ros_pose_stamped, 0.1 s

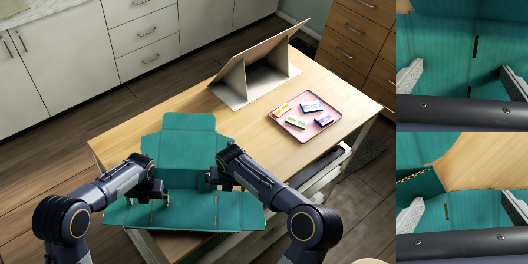R 547 -136 901, 16 1 -99, 0 -100 -1, 110. L 489 123 875, 0 0 -100, -1 -100 0, 109. Base. Camera -53 -74 1928, 63 3 -77, 4 -100 0
right_pose: {position: {x: 0.5472, y: -0.1360, z: 0.9006}, orientation: {x: -0.997, y: -0.001, z: -0.080, w: 0.006}}
right_gripper: {position: 0.1096}
left_pose: {position: {x: 0.4887, y: 0.1231, z: 0.8749}, orientation: {x: -1.000, y: 0.003, z: 0.001, w: 0.001}}
left_gripper: {position: 0.1094}
base: {forward: 0.0000, left: 0.0000, turn_left: 0.000}

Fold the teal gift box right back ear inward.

right_pose: {position: {x: 0.5567, y: -0.1165, z: 0.8948}, orientation: {x: -0.998, y: -0.002, z: -0.067, w: 0.001}}
right_gripper: {position: 0.1100}
left_pose: {position: {x: 0.4890, y: 0.1238, z: 0.8675}, orientation: {x: -1.000, y: 0.001, z: 0.002, w: 0.014}}
left_gripper: {position: 0.1099}
base: {forward: 0.0000, left: -0.0001, turn_left: -0.001}
